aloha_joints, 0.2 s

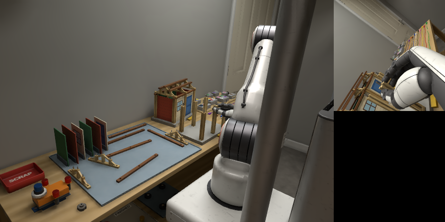R joints 73 38 133 111 99 -114, 422 -466 163, 100 3 1, 3 -100 -1, 12, tips 21 48 176, 33 81 178, 8 82 177, -14 61 79, -32 60 72. Torso joints 580. Base. Camera -208 623 616, 63 -69 -36, -73 -68 4
[1.279, 0.663, 2.315, 1.942, 1.734, -1.985, 0.09, 0.021, 0.048, 0.176, 0.033, 0.081, 0.178, 0.008, 0.082, 0.177, -0.014, 0.061, 0.079, -0.032, 0.060, 0.072, 0.580, 0.000, 0.000, 0.000]

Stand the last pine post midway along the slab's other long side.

[1.281, 0.682, 2.309, 1.935, 1.747, -1.999, 0.00, 0.024, 0.074, 0.167, 0.031, 0.067, 0.173, 0.008, 0.071, 0.172, -0.015, 0.061, 0.080, -0.031, 0.060, 0.072, 0.580, 0.000, 0.000, 0.000]
